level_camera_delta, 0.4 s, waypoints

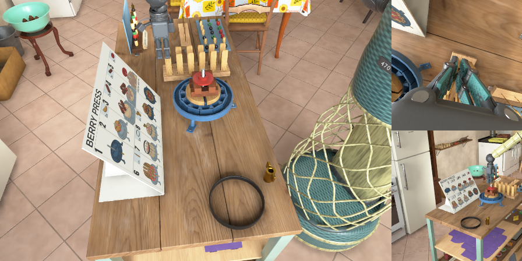R -136 600 889, -1 100 0, -12 0 99, 8. Base. Camera 726, -1 77 64, 100 1 0

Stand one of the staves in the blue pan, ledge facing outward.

R511446440500480500492 B500500500
